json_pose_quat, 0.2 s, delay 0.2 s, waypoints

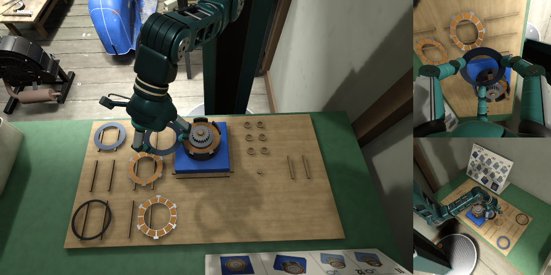R 420 -83 964, 0 -1 -100, -92 38 -1, 76, tips 0 -44 152, 42 24 153, -41 24 152. Base. Camera 645 93 1450, -45 -12 -89, -24 97 -1
{"arm": {"position": [0.420, -0.083, 0.964], "rotation": [0.001, 0.555, -0.832, 0.004], "gripper": 0.076, "thumb": [0.000, -0.044, 0.152], "index": [0.042, 0.024, 0.153], "middle": [-0.041, 0.024, 0.152]}, "base": [0.000, 0.000, 0.000]}

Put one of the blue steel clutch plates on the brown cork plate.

{"arm": {"position": [0.396, -0.031, 0.973], "rotation": [0.000, 0.605, -0.797, 0.004], "gripper": 0.062, "thumb": [0.000, -0.030, 0.149], "index": [0.020, 0.011, 0.148], "middle": [-0.020, 0.012, 0.147]}, "base": [0.000, 0.000, 0.001]}
